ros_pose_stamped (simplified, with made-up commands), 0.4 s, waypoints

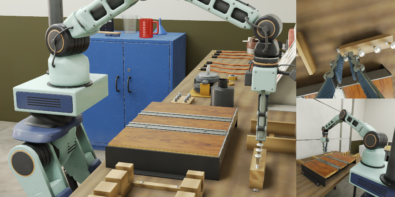R 659 -133 104, 0 0 -100, 1 -100 0, 16. Base. Camera 712 -1355 521, -28 92 -26, 96 29 0
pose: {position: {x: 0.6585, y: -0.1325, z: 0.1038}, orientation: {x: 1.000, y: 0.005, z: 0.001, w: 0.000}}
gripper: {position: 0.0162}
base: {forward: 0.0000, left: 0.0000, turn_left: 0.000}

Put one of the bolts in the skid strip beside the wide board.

pose: {position: {x: 0.6269, y: -0.1272, z: 0.1551}, orientation: {x: 1.000, y: 0.004, z: -0.001, w: 0.001}}
gripper: {position: 0.0003}
base: {forward: -0.0004, left: -0.0001, turn_left: 0.000}
